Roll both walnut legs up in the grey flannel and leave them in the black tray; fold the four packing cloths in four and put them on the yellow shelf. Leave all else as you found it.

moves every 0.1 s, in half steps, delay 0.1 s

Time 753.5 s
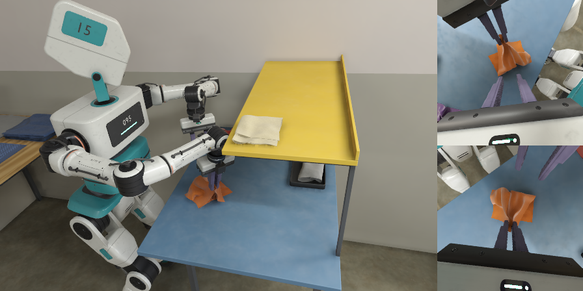C531 R480689487486596524587500549011e430627425 L471674517503599489403500477038e479628595

R487484517492504496500e501478504 L529492558497526499500
R488486519492504496500e503476508 L531494557498526501500
R488484519492504496500 L531496553500528500500
R486484522493506498500 L532498548500528500500
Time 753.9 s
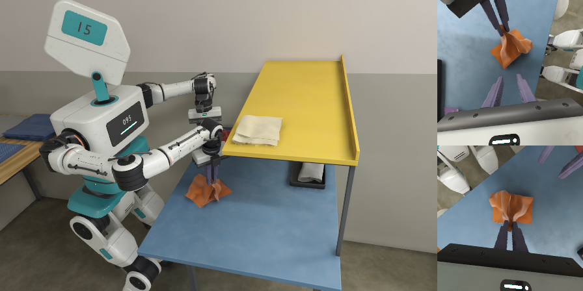C531 R478686491490598519589500546011e430622426 L477672529500599486400500498038e474629609

R485480524496510499500 L533502541497528499500
R484480527498512501500 L536510536497528499500
R483478531500512500500 L539514533498528501500
R483480536502514499500 L542516530498526501500
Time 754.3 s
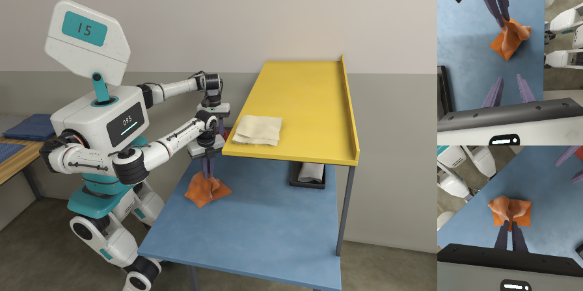C531 R475682495492599515591501541011e431619428 L483672537498599485401500517038e469630617

R482484538500514500500 L538518523498526501500
R481488536501514502500 L534516518497526499500e496498506
R481494536503514501500 L524512515499522498500
R482502538504514501500 L517506511500514500500
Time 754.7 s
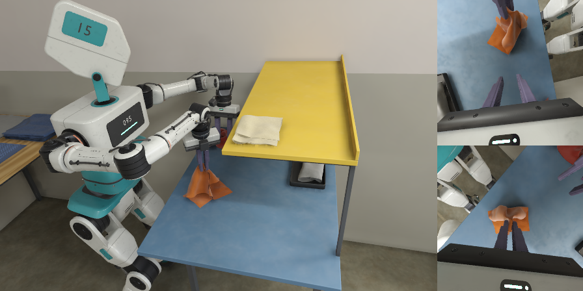C531 R470678504494599516595501530011e432616431 L492676543493599484408500539038e467631620

R480510539507514502500 L513504506500510500500
R480516539507514502500e505504509 L512504504500508500500
R479520537505514502500 L510504503499506498500
R481524536504512501500 L505504502499506498500
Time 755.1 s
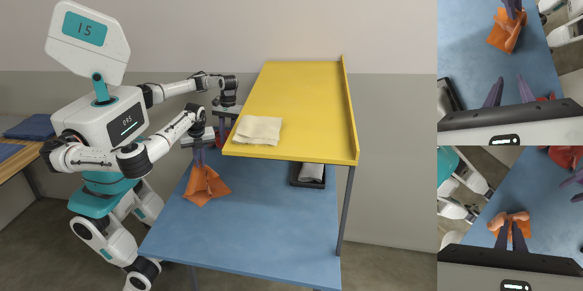C531 R466680512496598521598500520011e432617433 L496677545492598485412500547038e467631619

R484524533506510500500 L503502503500506500500
R486522526506510500500
R486524522506508500500 L500500500
R486526522506506500500
